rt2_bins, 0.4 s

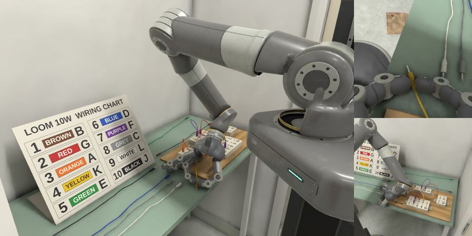R 188 -298 9, 53 44 -73, 73 -68 12, 5, tips 0 -16 157, 30 125 157, 0 13 160, -30 125 156. Base. Camera 464 377 562, -27 -88 -38, -96 29 1

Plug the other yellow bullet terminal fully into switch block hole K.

0 128 128 128 128 128 128 254 128 131 125 128 122 133 128 121 124 128 123 133 128 128 128
